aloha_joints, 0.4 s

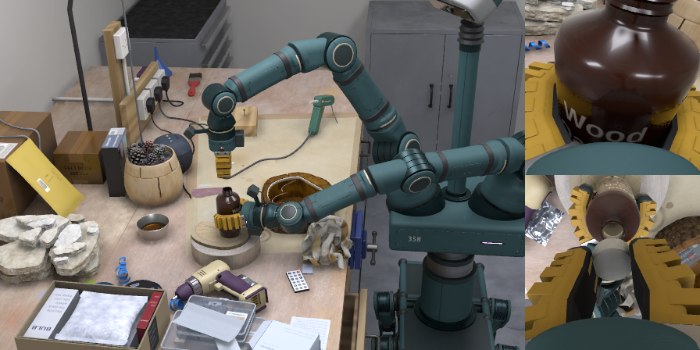R joints 34 7 -20 83 -9 75 -151, 317 -623 1160, 0 0 -100, -99 -14 0, 24. L joints -59 96 12 35 94 32 56, 314 -637 1021, -18 -98 -9, -98 18 0, 59. Torso joints 97. Camera 1993 -215 2120, -85 -16 -50, -16 99 -4
[-1.037, 1.681, 0.204, 0.608, 1.643, 0.553, 0.979, 0.67, 0.598, 0.126, -0.351, 1.440, -0.164, 1.302, -2.632, 0.27, 0.097]

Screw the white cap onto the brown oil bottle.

[-1.037, 1.680, 0.204, 0.609, 1.642, 0.553, 0.979, 0.56, 0.605, 0.134, -0.354, 1.507, -0.162, 1.227, -2.630, 0.09, 0.097]
